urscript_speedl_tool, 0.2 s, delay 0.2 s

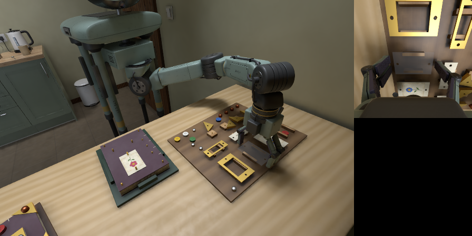R 206 435 396, 0 100 0, -57 0 82, 102. Base. Camera 1324, -6 58 81, 100 10 0

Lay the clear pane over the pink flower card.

speedl(in_tool([0.000, 0.000, 0.000, 0.00, 0.00, 0.00]), a=5)
rq_move(71)
set_base([0.000, 0.000, 0.00])
